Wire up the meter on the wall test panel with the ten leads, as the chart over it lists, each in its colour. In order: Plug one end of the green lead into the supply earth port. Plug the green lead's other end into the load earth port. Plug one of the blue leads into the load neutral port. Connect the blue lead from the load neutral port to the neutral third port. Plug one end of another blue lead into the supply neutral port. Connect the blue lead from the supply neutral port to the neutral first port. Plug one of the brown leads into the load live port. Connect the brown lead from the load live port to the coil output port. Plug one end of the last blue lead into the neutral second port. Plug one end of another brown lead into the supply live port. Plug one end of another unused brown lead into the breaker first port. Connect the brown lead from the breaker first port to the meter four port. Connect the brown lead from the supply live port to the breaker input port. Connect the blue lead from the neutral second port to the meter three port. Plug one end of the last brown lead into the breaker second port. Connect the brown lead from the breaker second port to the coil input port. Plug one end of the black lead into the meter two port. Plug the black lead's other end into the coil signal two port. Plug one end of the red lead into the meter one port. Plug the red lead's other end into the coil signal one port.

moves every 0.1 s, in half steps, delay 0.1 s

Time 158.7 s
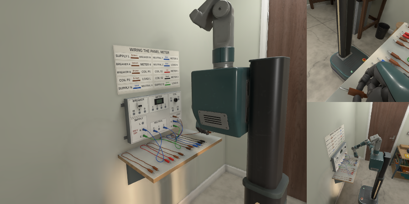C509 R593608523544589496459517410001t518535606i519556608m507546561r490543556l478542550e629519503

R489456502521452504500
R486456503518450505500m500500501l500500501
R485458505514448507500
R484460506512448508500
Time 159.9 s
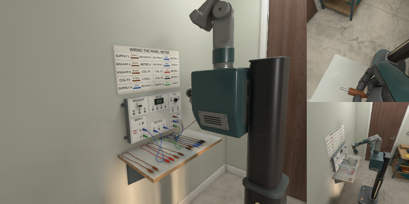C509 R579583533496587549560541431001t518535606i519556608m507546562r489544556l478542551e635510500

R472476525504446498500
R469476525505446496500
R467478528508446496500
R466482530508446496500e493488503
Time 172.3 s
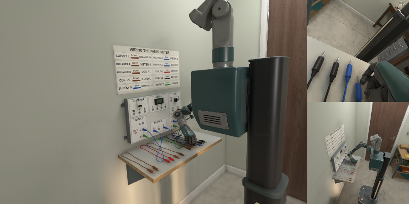C509 R556620508504600502543500409026t516519606i516575608m506544574r490540567l478539559e603526510

R504468493502534497500t501509498i502491497m500500498r500500498l501500499
R505472492506540494500t500499500i500496500m500499500r500500499l501500501
R509480487508546491500t500498500i500496501m500500501
R515486481509548487500t500500501i500499502m500500501e536486493
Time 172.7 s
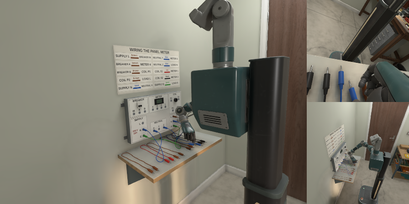C509 R557614507508600504517502402015t517525606i517567607m506543574r490540566l479539559e610523509

R518488480508550484500e530484494
R517490485505552484500t500503500i500498499
R513492492503552485500t501509497i502490496m500500498r500500498l500500498
R510494499501552484500t501502500i500499500m499500500r500500501l500499500
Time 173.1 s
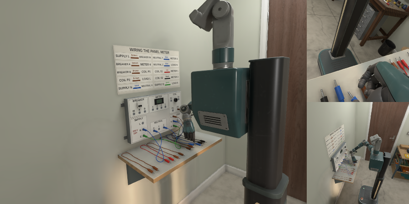C509 R562612504521598504479508403012t517527606i518565607m506544574r490540566l479539560e617520508

R507496504498552484500i499503501m500500501r500500501
R502498508494552487500i499505502m500500501l500500501
R501500513489552488500
R496502517484550487500
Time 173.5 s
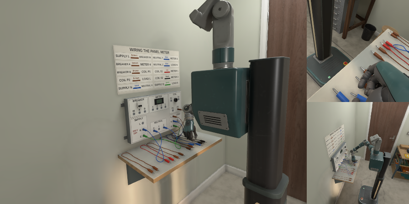C509 R563612505531595491444510418011t518529606i518565608m506544574r490540566l478539560e622520506

R492502523481548490500
R488504526478546493500
R490504522478542497500
R493504517478534500500
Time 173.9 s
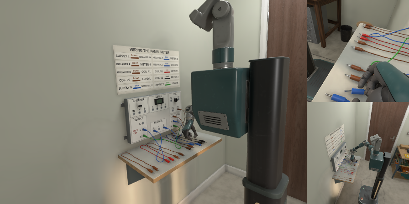C509 R561612510530589466419505441011t518529606i518565608m506544574r490540566l478539560e621523506

R497502508487520501500
hold
hold
hold
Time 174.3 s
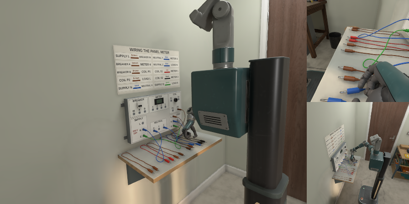C509 R560613511525586455412500452011t518529606i518565608m506544574r490540566l478539560e620526506

R503484492508490498500t499497500i499503500
R504468486516478498500t499491501i499508500
R503454481520470499500t498489501i499510500e510462499
R503450478524464499500t499492500
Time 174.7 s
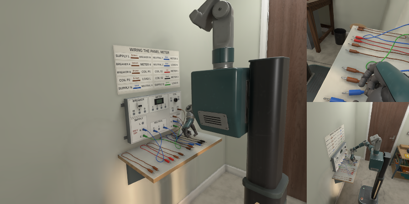C509 R561609510529589465418504443019t517523607i517571608m506544574r490540566l478539560e622523506

R502448479528460501500
R498450482528456501500
R493452486527454503500
R489458491526454505500
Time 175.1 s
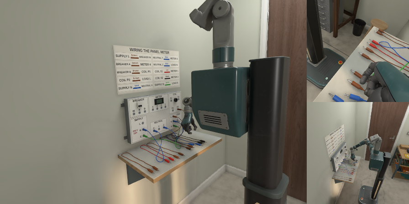C509 R561598508535594494439517423028t516517607i516576608m506544574r490540566l478539560e625515505

R485468497523454505500
R481478500520452506500
R479488498516450508500
R482498498512448510500
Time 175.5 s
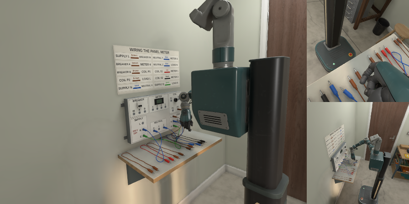C509 R557592509527594520468529410028t516517607i516576608m506544574r490540566l478539560e623511506

R488510497506448509500e481496507
R492520495502448508500e481500507
R492530495496450507500e476506508
R493538496489450505500
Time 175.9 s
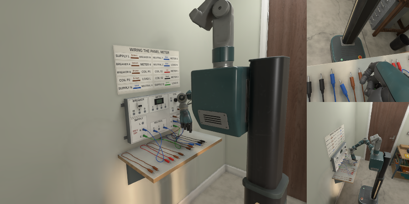C509 R554595509510595531503531405028t516517607i516576608m506544574r490540566l478539560e619511507

R495544497484452502500
R495546497479456498500
R497542498476462496500
R497538501474468495500
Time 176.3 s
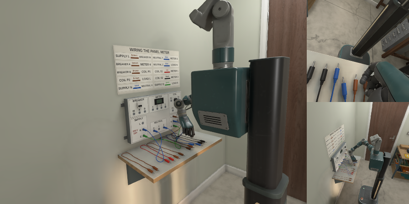C509 R553605508501598519536518408028t516517607i516576608m506544574r490540566l478539560e611515509

R497532501477476495500
R497524501480482494500
R498510499489490495500
R499502497
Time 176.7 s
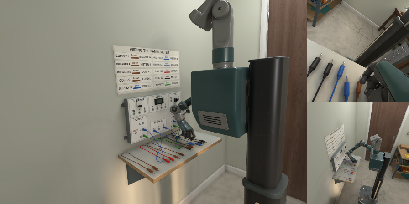C509 R552611508504600503552500414028t516517607i516576608m506544574r490540566l478539560e602520511

hold
hold
R509508494
R515516491
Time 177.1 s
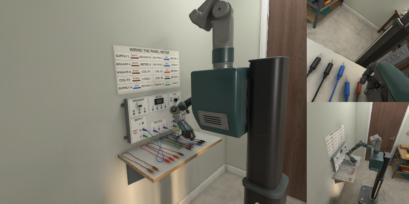C509 R552611508504600503552500415028t516517607i516576608m506544574r490540566l478539560e601521511

R521522490
R521522490
R517522489
R511520491
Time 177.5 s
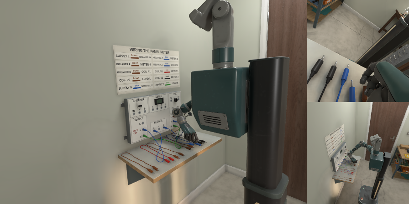C509 R557616506504600503552500414028t516517607i516576608m506544574r490540566l478539560e603522511

R504518493
R501514498
R498510499500494500500
R497508501500486500500
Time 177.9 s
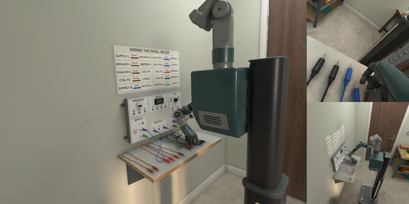C509 R558620506504600503552500415028t516517607i516576608m506544574r490540566l478539560e603524510

R496504502502478501500
R494502506502474501500
R488500511500482500500
R481498514
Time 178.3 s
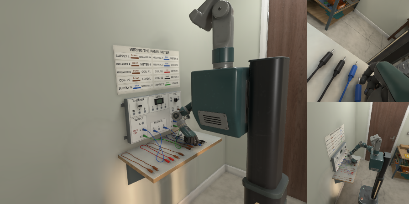C509 R557621507503600503565500424028t516517607i516576608m506544574r490540566l478539560e600525511

R478498515
R481496514t500503500i500497500
R491484506500512500500t500505500i500495500
R499472497503526499500t501505500i501495500
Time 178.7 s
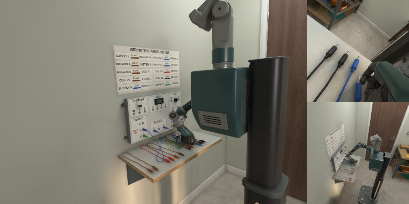C509 R553620511504600503565500424025t516519607i516574608m506544574r490540566l478539560e595526511

R506468494504534498500i501495500e526482500
R508472491507538497500i501495500e526480500
R513480480509544494500t500501500i500496500
R521484471511548491500t500500499i500497499
